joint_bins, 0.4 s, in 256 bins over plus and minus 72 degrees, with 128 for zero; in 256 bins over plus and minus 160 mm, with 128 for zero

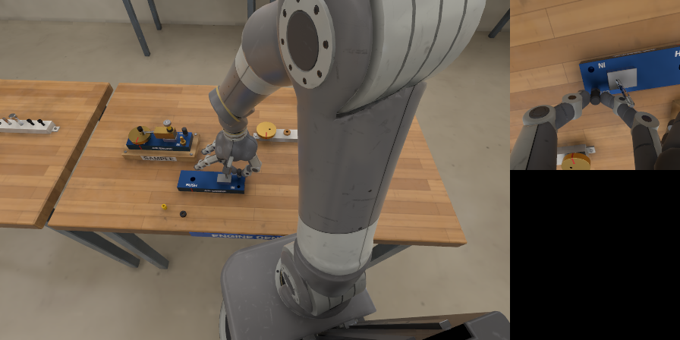R joints -7 9 4 134 -12 43 -58, 420 68 61, 0 0 -100, 53 85 0, 13, tips 0 -19 176, 30 124 157, 0 17 179, -30 125 157. Torso joints 745. Base. Camera 7 137 720, 51 -15 -85, -28 -96 0

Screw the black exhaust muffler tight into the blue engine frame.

123 128 123 128 130 128 172 0 128 131 126 128 122 133 128 121 124 128 121 134 128 128 128 128
